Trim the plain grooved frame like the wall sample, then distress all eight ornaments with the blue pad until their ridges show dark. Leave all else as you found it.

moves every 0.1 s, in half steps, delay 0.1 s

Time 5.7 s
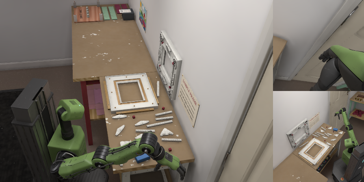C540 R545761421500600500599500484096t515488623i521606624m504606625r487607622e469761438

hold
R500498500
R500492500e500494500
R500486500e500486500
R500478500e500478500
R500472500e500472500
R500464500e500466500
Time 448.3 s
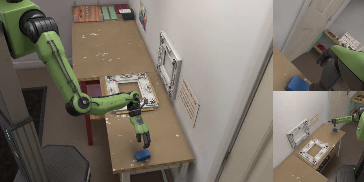C540 R516760462503599483540483410060t515509624i524584625m507585626r490540566e441692458

done
